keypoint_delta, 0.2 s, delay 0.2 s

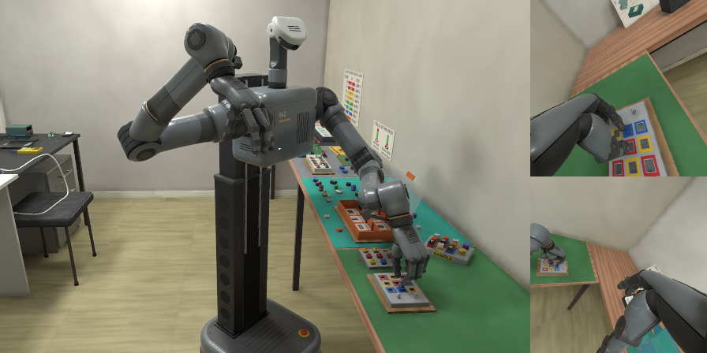R -35 209 808, 0 100 0, 74 0 -67, 96, tips 17 -13 122, 29 106 123, 6 107 125, -18 107 121. L 379 594 887, -1 100 9, -41 -8 91, 7, tips 16 -28 124, 25 -60 124, 6 -44 74, -13 -41 66. Base. Camera 644, 1 34 94, 100 -2 0

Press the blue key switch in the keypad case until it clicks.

R501501498500500500500500500 L500515501497499507500501499t500500500i501493502m500500500r500500499 B500500500
